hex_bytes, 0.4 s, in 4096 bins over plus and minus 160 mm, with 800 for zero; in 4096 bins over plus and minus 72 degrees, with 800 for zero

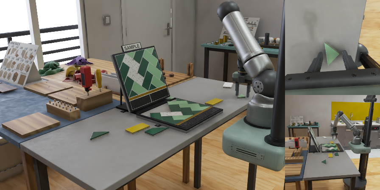R 542 562 1683, 0 100 0, 80 0 -60, 50. Base. Camera 581, -1 31 95, 100 3 0

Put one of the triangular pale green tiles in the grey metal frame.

8037FF802800800800E96800800800
